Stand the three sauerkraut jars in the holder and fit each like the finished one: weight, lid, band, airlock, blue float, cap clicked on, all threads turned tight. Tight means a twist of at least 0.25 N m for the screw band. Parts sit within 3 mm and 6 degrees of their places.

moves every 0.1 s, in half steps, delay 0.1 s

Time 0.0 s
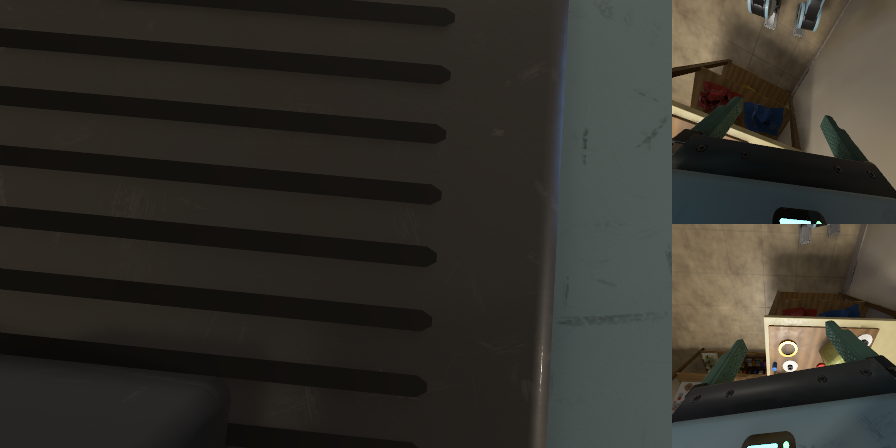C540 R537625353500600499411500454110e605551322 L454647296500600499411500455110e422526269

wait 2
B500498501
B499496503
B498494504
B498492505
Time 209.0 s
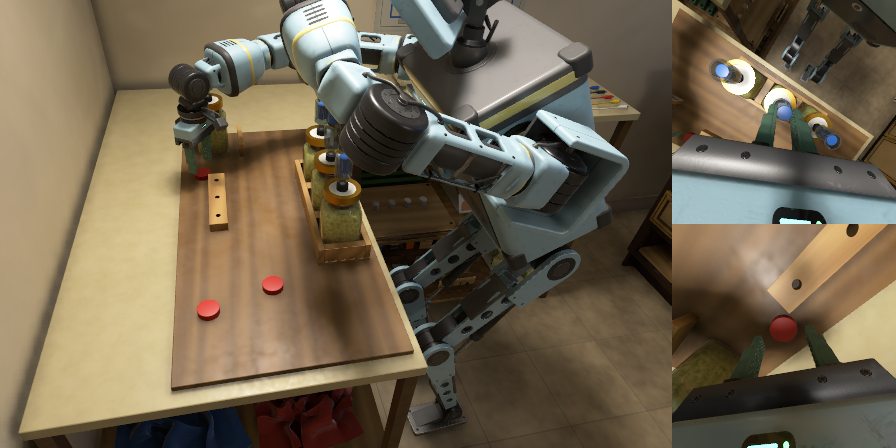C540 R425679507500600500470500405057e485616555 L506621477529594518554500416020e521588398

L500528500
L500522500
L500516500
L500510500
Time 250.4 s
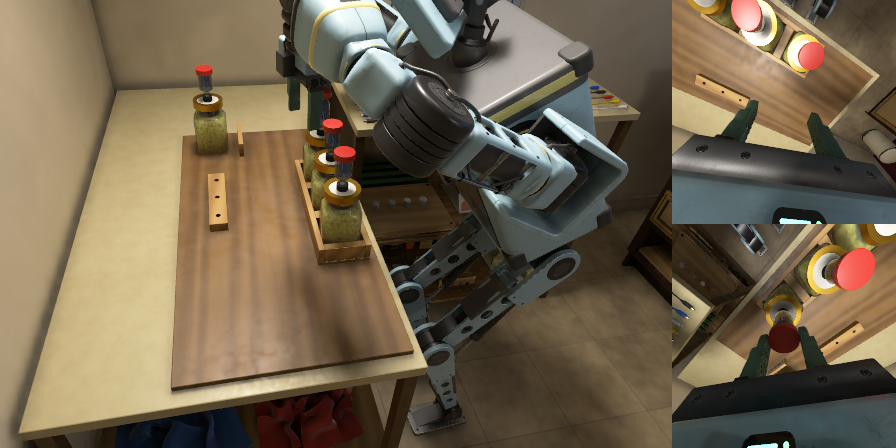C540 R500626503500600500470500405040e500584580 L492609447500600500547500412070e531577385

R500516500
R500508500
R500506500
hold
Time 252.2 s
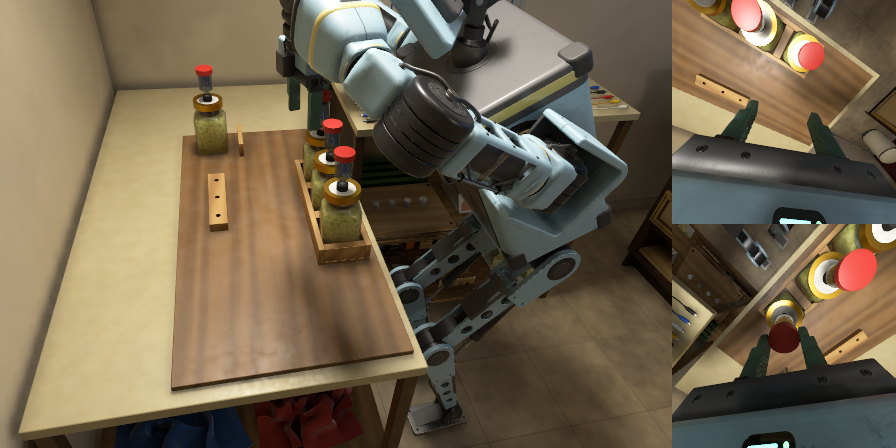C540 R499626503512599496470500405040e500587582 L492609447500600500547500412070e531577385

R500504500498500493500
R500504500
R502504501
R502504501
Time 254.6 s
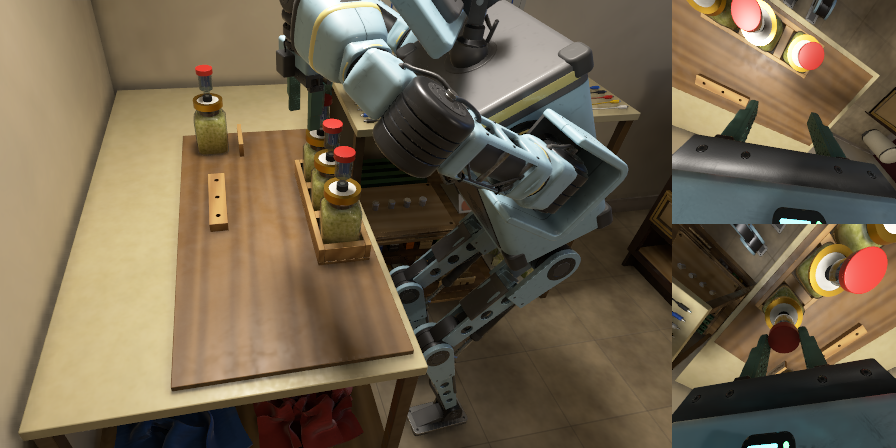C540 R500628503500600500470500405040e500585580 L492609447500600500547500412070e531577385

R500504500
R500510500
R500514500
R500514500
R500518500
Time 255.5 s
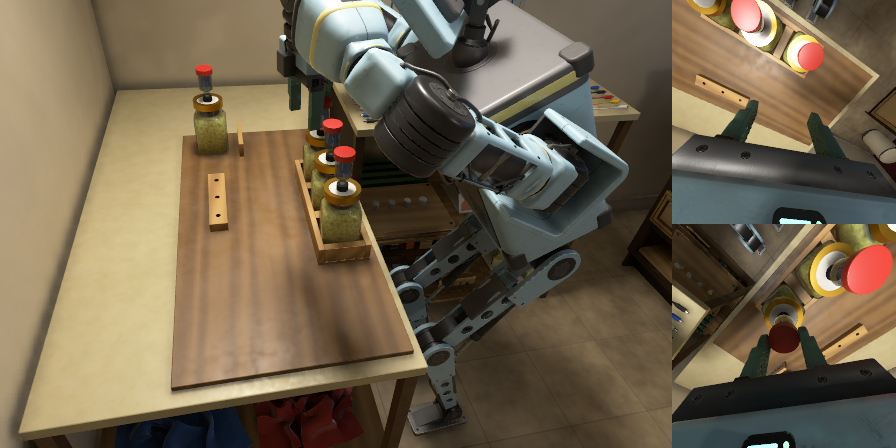C540 R500630503500600500470500405040e500585580 L492609447500600500547500412070e531577385

R500502500501500498512
hold
R500500500
hold
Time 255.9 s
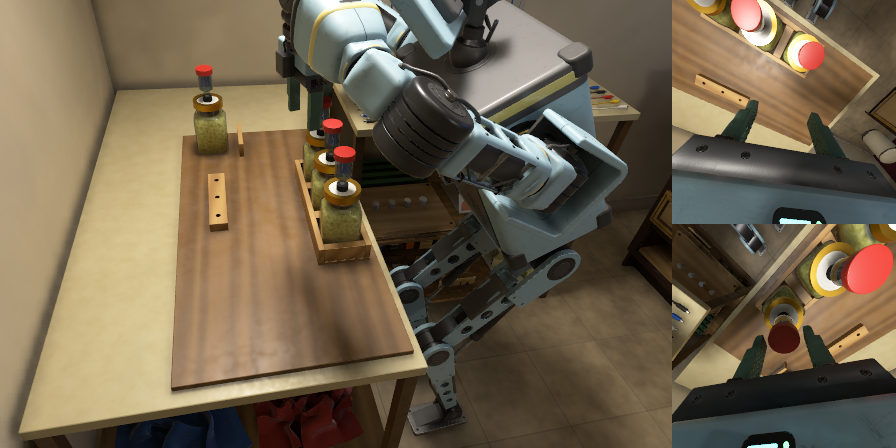C540 R500630503500600500470500405052e500585580 L492609447500600500547500412070e531577385

hold
hold
R500480500500498500500
R501458503501494503504
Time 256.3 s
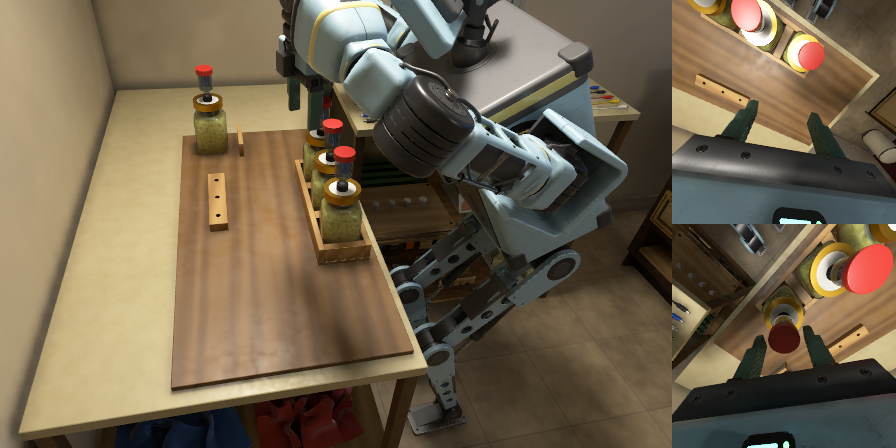C540 R500628503500600500470500405052e500585580 L492609447500600500547500412070e531577385

R503450518501484509500
R505450537502474513505
R506456552504470514500
R508462559503470516505
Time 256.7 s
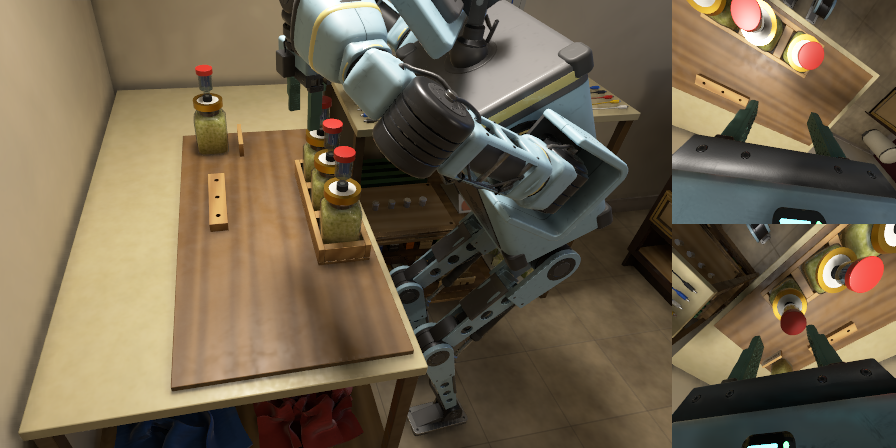C540 R501616512490600501490500401066e505582585 L492609447500600500547500412070e531577385

R509466562501470515500e539504555
R509466562501470515504e542508558
R509470562499470515500e541518555
R510476560499472515500e541524555
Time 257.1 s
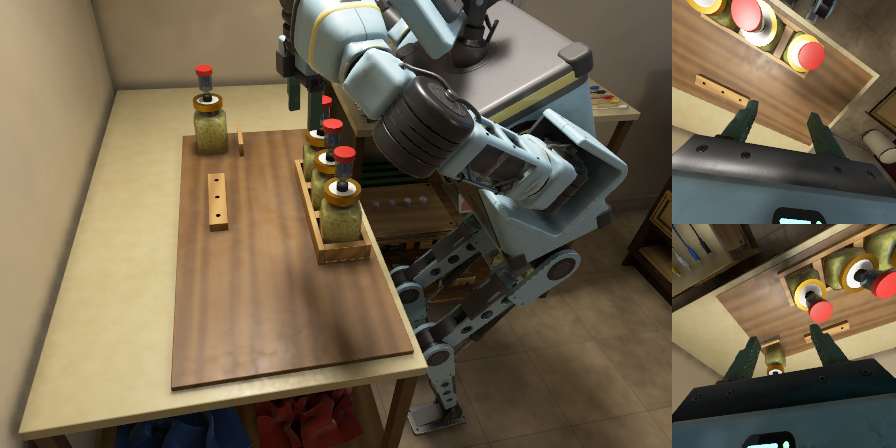C540 R503609526479598497513499401070e514584598 L492609447500600500547500412070e531577385

R507488549501478511500e535524547
R505500537500486506500
R502504520499494504500
R501502504499498502500
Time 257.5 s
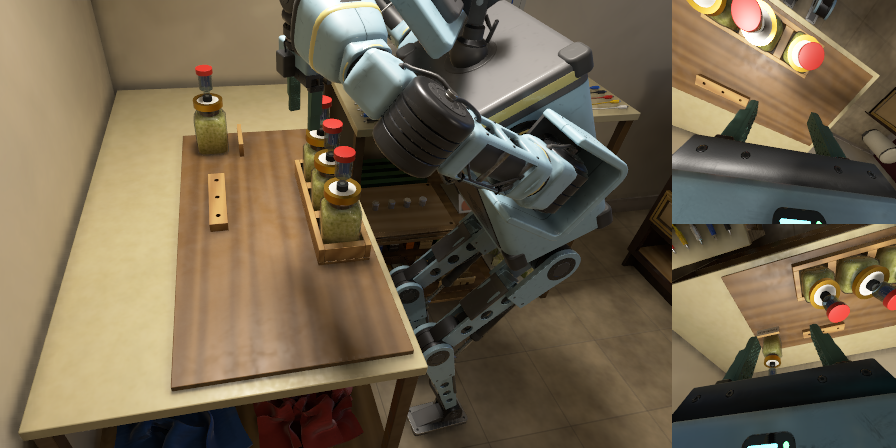C540 R504609532474596494522500402070e520589605 L492609447500600500547500412070e531577385

hold
hold
hold
hold
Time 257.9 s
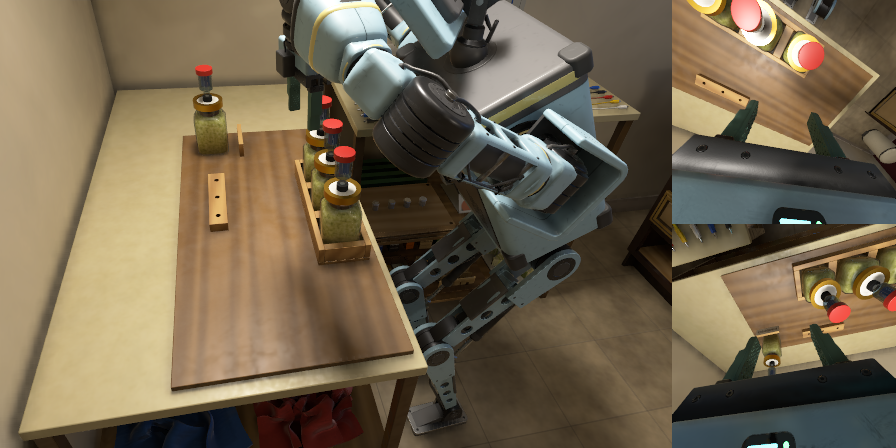C540 R504609532474596494522500403070e520589605 L492609447500600500547500412070e531577385

hold
hold
hold
hold
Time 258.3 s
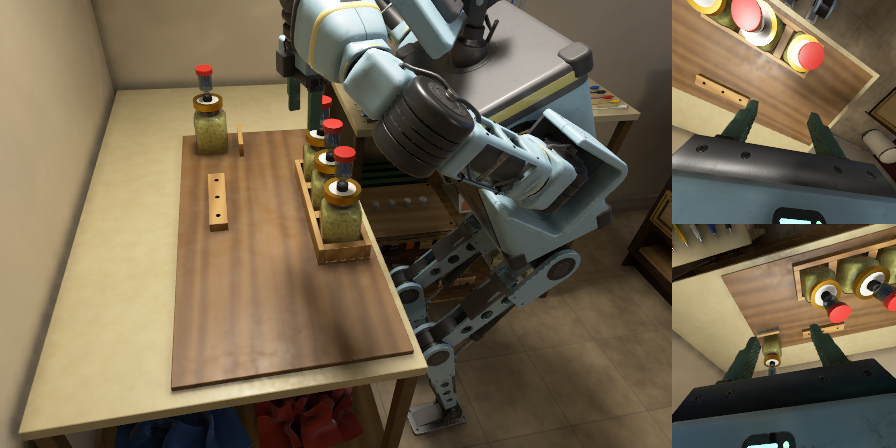C540 R504609532474596494522500402070e520589605 L492609447500600500547500412070e531577385

hold
hold
hold
hold
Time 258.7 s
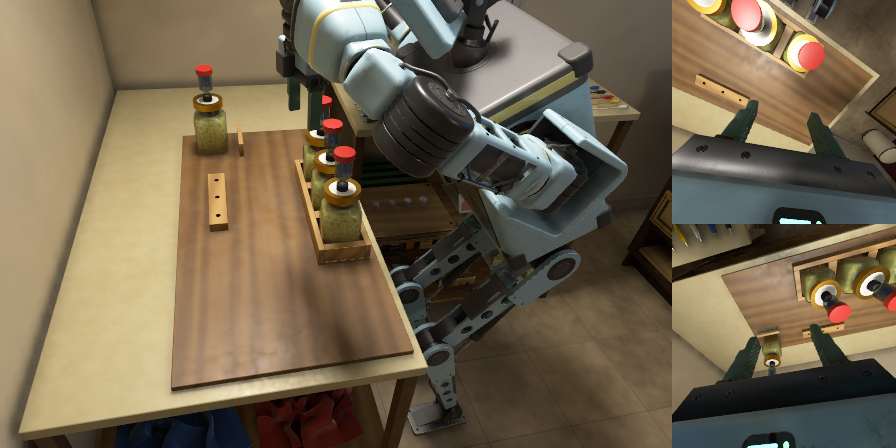C540 R504609532474596494522500402070e520589605 L492609447500600500547500412070e531577385

done
